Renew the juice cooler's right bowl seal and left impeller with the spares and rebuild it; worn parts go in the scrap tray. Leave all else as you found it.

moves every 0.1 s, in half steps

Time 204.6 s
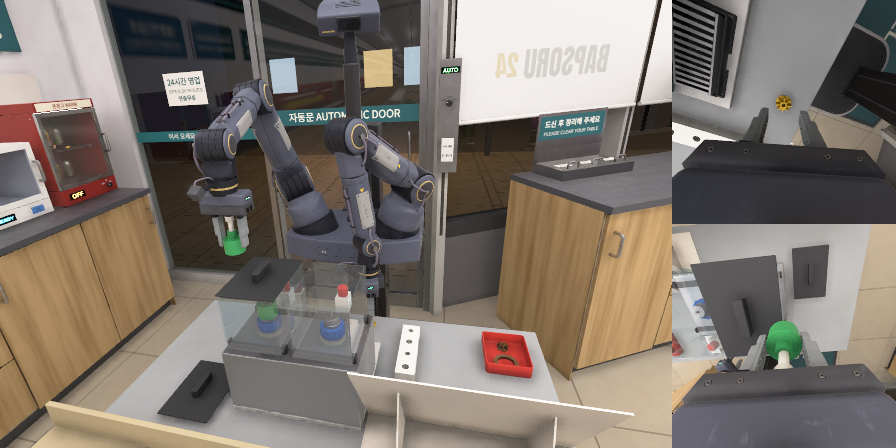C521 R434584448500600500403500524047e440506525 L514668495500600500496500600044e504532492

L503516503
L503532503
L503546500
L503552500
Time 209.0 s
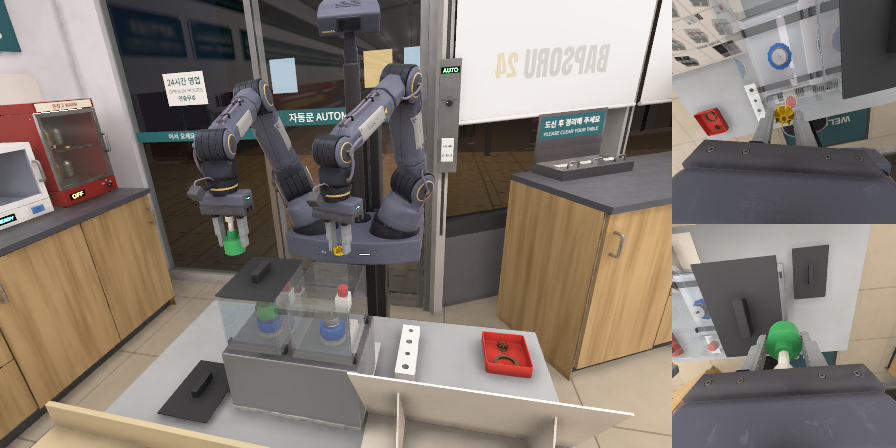C521 R434584448500600500403500524047e440506525 L495592445500600500415500553028e540503506

L481522455500474500500
L480544454497472500500
L480560448497470500500
L481562450500470500500
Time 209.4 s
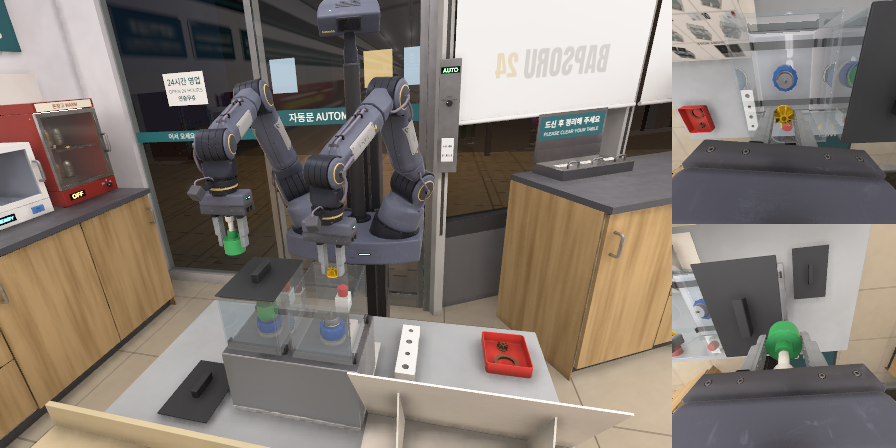C521 R434584448500600500403500524047e440506526 L490602434500600500406500535028e531510498

L484554458500474500500
L490540475499484501500
L495526490499492501500
L499512499
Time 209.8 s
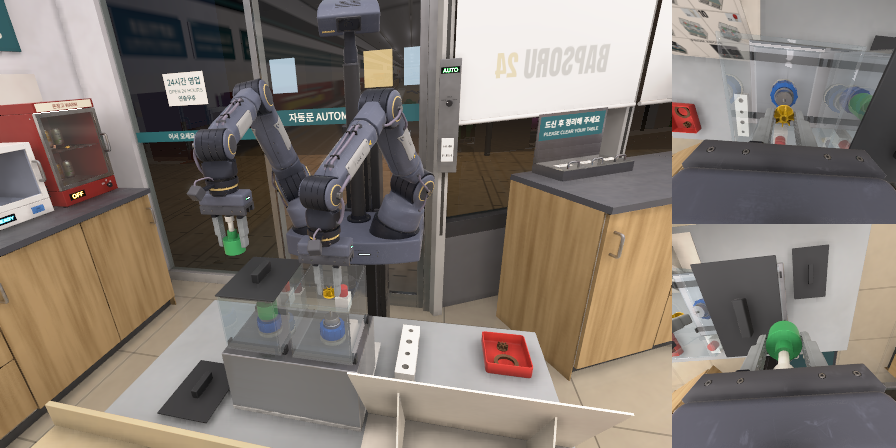C521 R434584448500600500403500524047e440506526 L488609429500600500403500524028e525516492

hold
hold
hold
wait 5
L501514501
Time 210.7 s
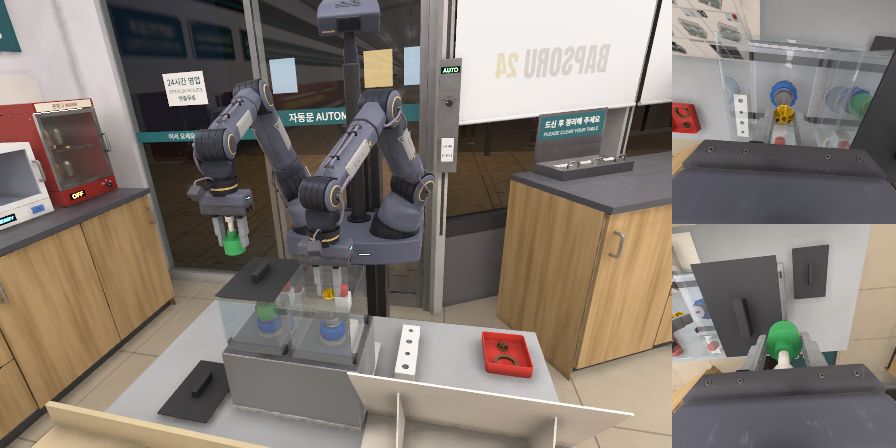C521 R434584448500600500403500524047e440506526 L488609429500600500403500524028e525517492

L501530501
L503542503
L503544503
L501538501
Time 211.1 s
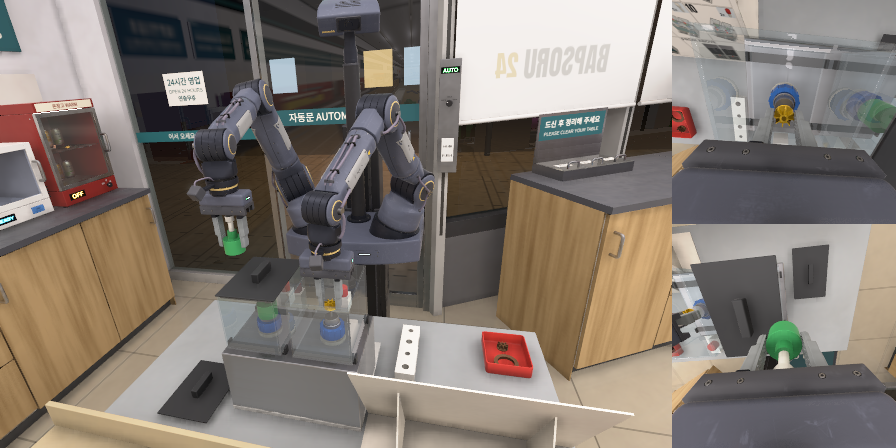C521 R434584448500600500403500524047e440506526 L489618429500600500403500524028e524519490

L500532503
L500526503
L502526504
R501500501 L503532503
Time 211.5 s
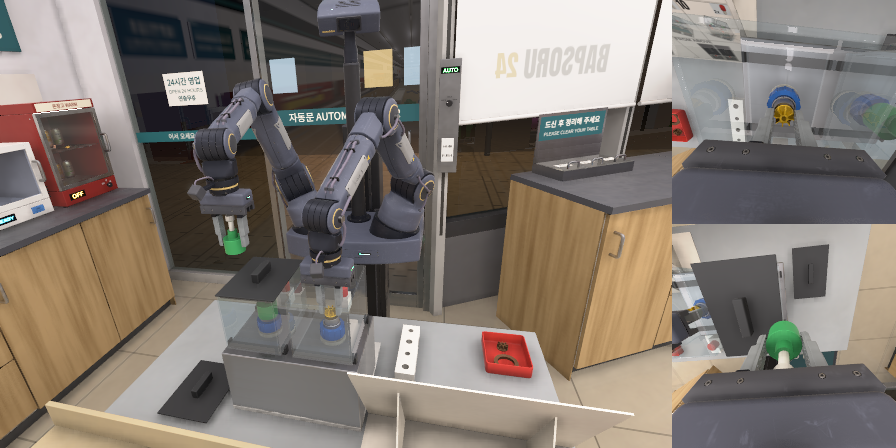C521 R434584448500600500403500524047e440506526 L488622429500600500403500524028e523521488

L503534503
hold
L503522503
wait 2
L503516503
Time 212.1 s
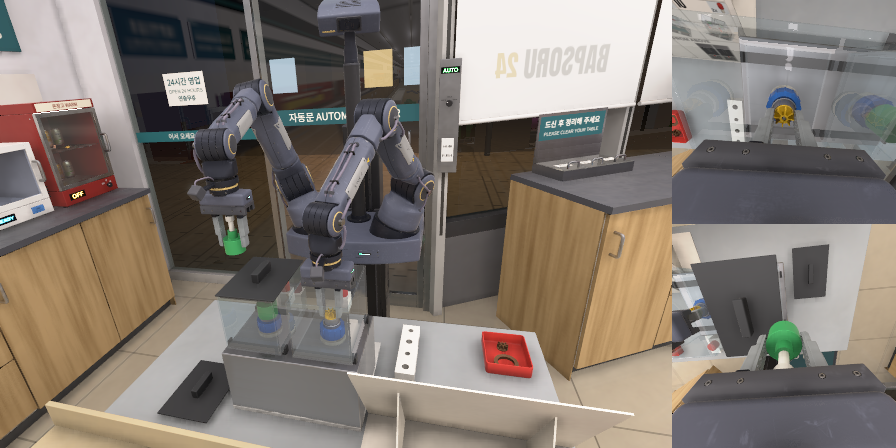C521 R434584448500600500403500524047e440507525 L488623429500600500403500524028e522522487

L503510503
L503506503
L503500503500500500516
hold
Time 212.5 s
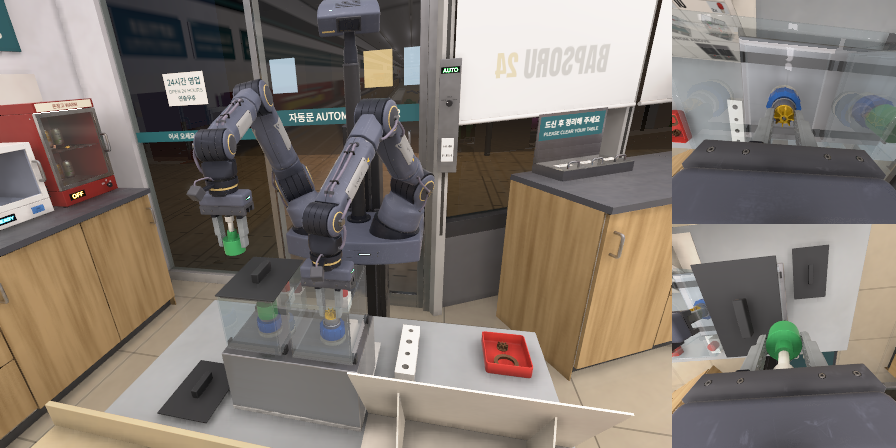C521 R433584448500600500403500524047e440507525 L488623429500600500403500524028e523521488

hold
hold
hold
hold
L500496503
